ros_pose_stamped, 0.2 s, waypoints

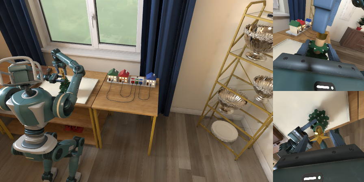R 479 29 262, 0 -1 -100, -19 -98 1, 73. L 481 26 192, 16 -98 -8, -99 -16 1, 58. Base. Camera -747 -815 1147, 77 8 -63, 14 -99 4
right_pose: {position: {x: 0.4795, y: 0.0286, z: 0.2621}, orientation: {x: 0.995, y: -0.096, z: -0.001, w: 0.004}}
right_gripper: {position: 0.0726}
left_pose: {position: {x: 0.4811, y: 0.0260, z: 0.1923}, orientation: {x: 0.561, y: -0.474, z: 0.516, w: 0.442}}
left_gripper: {position: 0.0577}
base: {forward: 0.0000, left: 0.0000, turn_left: 0.000}

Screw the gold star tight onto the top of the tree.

right_pose: {position: {x: 0.4796, y: 0.0283, z: 0.2611}, orientation: {x: 0.989, y: 0.147, z: 0.000, w: 0.004}}
right_gripper: {position: 0.0396}
left_pose: {position: {x: 0.4815, y: 0.0262, z: 0.1906}, orientation: {x: 0.568, y: -0.471, z: 0.515, w: 0.435}}
left_gripper: {position: 0.0460}
base: {forward: -0.0001, left: -0.0003, turn_left: 0.000}
